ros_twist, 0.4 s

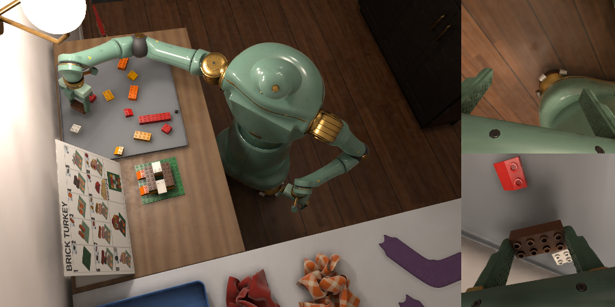R 520 -634 866, 18 0 -98, -1 100 -1, 62. L 285 292 495, 1 0 -100, -1 -100 0, 110. Base. Camera 962 141 2122, -41 -12 -90, -48 87 11

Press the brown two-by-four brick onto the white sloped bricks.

right_twist: {linear: {x: 0.043, y: 0.231, z: 0.016}, angular: {x: 0.00, y: -0.01, z: 1.33}}
right_gripper: {position: 0.052}
left_twist: {linear: {x: 0.000, y: 0.000, z: 0.000}, angular: {x: 0.00, y: 0.00, z: 0.00}}
left_gripper: {position: 0.110}
cmd_vel: {linear: {x: 0.000, y: 0.000}, angular: {z: 0.000}}
